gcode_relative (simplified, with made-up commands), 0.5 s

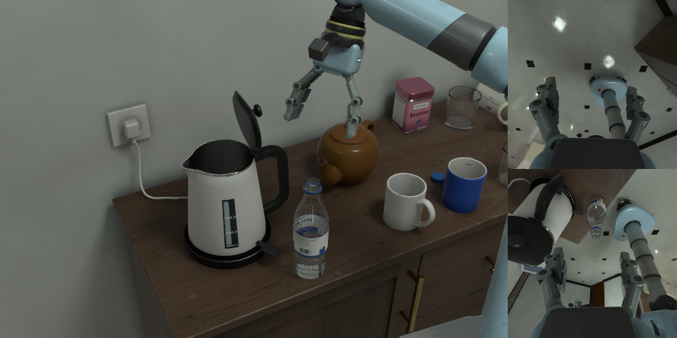R 411 -553 310, 8 36 -93, -100 4 -7, 88. L 614 241 252, 0 0 -100, 0 -100 0, 104. Camera 118 247 849, 37 -71 -59, -89 -45 -3

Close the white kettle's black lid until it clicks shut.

T1 G91 G1 X20.1 Y-9.7 Z3.9 A18.4 B-1.9 C-10.4 S87.5
